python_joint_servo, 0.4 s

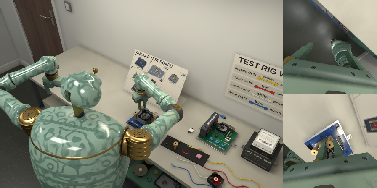R joints 81 23 -73 82 115 -121 -131, 547 -121 932, 0 0 -100, 74 -68 -1, 22. L joints 104 73 -80 121 146 -129 95, 395 340 1064, 0 0 -100, 0 -100 0, 110. Torso joints 308. Base. Camera -531 -437 1981, 73 22 -64, 27 -96 -2
right.servo_j([1.422, 0.408, -1.267, 1.425, 2.003, -2.108, -2.291])
right.gripper.move(0.022)
left.servo_j([1.816, 1.272, -1.391, 2.104, 2.549, -2.250, 1.658])
left.gripper.move(0.110)
torso.move(0.308)
base.move(0.000, 0.000, 0.000)

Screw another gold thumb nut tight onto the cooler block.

right.servo_j([1.508, 0.430, -1.400, 1.429, 2.025, -1.981, -1.427])
right.gripper.move(0.016)
left.servo_j([1.816, 1.271, -1.391, 2.102, 2.549, -2.250, 1.658])
